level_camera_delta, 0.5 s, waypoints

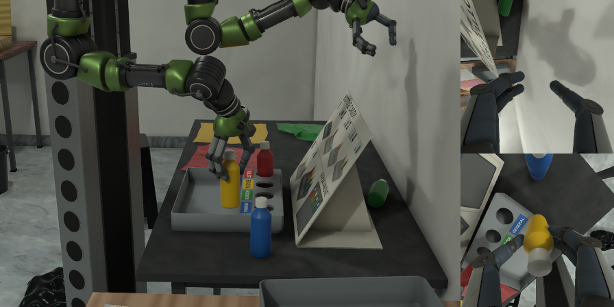R 2 494 1354, -1 100 -1, -78 -1 -62, 36, tips 0 -27 145, 12 25 146, -12 28 147. L 395 247 1638, 36 64 -67, 93 -33 19, 41, tips 0 29 146, 12 -28 146, -12 -29 146. Base. Camera 654, 0 32 95, 100 0 0

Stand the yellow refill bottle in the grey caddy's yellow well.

R594500702501500500485t500514496i500489497m500487497 L500500501500500500501t500501500i500500500m500500500 B500500500
